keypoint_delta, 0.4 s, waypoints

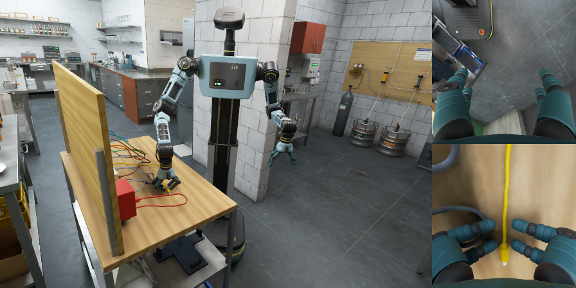R -216 696 1012, -1 100 2, 89 0 46, 21, tips 19 -19 109, 19 18 109, -19 18 109, -19 -18 109. L 398 587 1156, 0 100 0, 100 0 -7, 112, tips 19 66 131, 19 -66 131, -19 -66 131, -19 66 131. Base. Camera 1540, 2 39 92, 100 -5 0

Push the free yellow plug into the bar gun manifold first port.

R500501500509500505490500495t500506500i500495500m500495500r500505500 L500500500499500500499500500t500500500r500500500 B500500500
